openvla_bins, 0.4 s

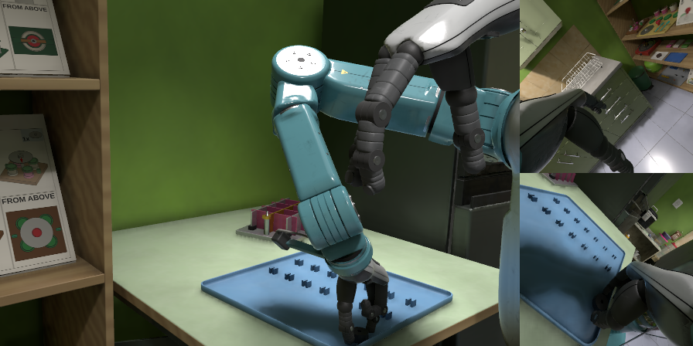R 151 235 826, -3 98 19, 73 -11 68, 23, tips 15 20 124, 15 74 126, 6 44 74. L 118 -7 398, -2 98 18, 84 -8 54, 96, tips 15 12 123, 21 -106 124, 4 -106 125. Base. Camera 400, 3 -98 -18

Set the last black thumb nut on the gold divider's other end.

128 129 128 128 128 128 45 128 131 127 128 123 128 128 128 128 128 128 128 128 128 128 255 128 128 128 128 128 128 128 128 128 128 128 128
